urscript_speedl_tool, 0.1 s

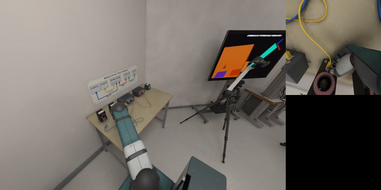R -312 787 810, -36 7 93, -9 99 -11, 8, tips 15 31 124, 15 64 125, 6 44 72. Base. Head -53 34. Camera 826, 0 56 83, 100 0 0

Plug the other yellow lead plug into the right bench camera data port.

speedl(in_tool([0.000, -0.002, -0.028, 0.00, 0.00, 0.00]), a=5)
rq_move(201)
set_thumb([0.001, -0.020, -0.005])
set_index([0.004, 0.022, -0.002])
set_middle([0.000, 0.000, 0.000])
set_base([0.000, 0.000, 0.00])
set_head([0.00, 0.00])
